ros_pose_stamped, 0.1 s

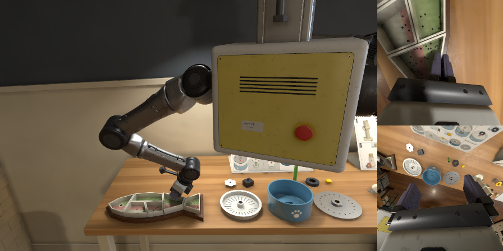R 515 49 488, -1 7 -100, 79 -61 -5, 94. L 107 420 48, -4 52 -86, 100 9 0, 4. Base. Camera -614 -77 690, 82 46 -35, 47 -88 -6
right_pose: {position: {x: 0.5154, y: 0.0492, z: 0.4880}, orientation: {x: -0.896, y: -0.443, z: -0.011, w: 0.033}}
right_gripper: {position: 0.0940}
left_pose: {position: {x: 0.1066, y: 0.4204, z: 0.0479}, orientation: {x: -0.649, y: -0.712, z: -0.183, w: 0.197}}
left_gripper: {position: 0.0036}
base: {forward: 0.0000, left: 0.0000, turn_left: 0.000}

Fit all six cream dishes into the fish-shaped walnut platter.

right_pose: {position: {x: 0.5153, y: 0.0493, z: 0.4879}, orientation: {x: -0.896, y: -0.443, z: -0.012, w: 0.033}}
left_pose: {position: {x: 0.1066, y: 0.4204, z: 0.0439}, orientation: {x: -0.649, y: -0.712, z: -0.182, w: 0.198}}
left_gripper: {position: 0.0000}
base: {forward: 0.0000, left: 0.0001, turn_left: 0.000}
